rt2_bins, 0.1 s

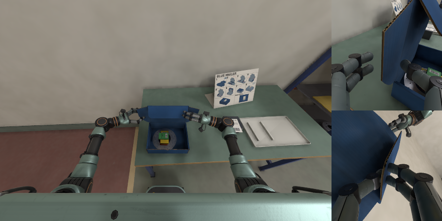R 536 -120 1049, 34 94 0, -75 27 60, 0, tips 0 -9 146, 12 8 147, -12 4 146. L 576 169 986, 51 -82 -26, -85 -53 0, 44, tips 0 31 145, 12 -30 147, -12 -30 147. Base. Head 0 52. Camera 129 1 1595, 62 0 -78, 0 -100 0

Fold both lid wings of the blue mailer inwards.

0 128 128 128 128 128 128 255 128 128 128 128 128 128 128 129 129 128 128 128 128 128 128 165 128 128 128 128 128 128 128 128 128 128 128 128 128 128
